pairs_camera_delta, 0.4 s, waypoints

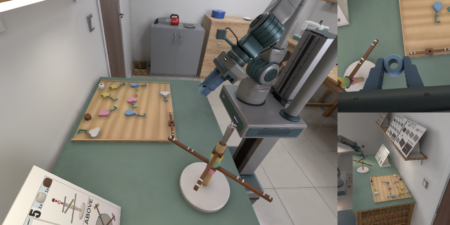R 119 -79 552, -63 63 46, -5 -62 79, 30. Base. Camera 597, 8 -76 -64

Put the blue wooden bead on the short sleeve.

position x=+40 y=+68 z=-147 rotation rx=+1.7 ry=-18.7 rz=-5.6 grip=-30 | base forward=+0 left=+0 turn_left=+0.0
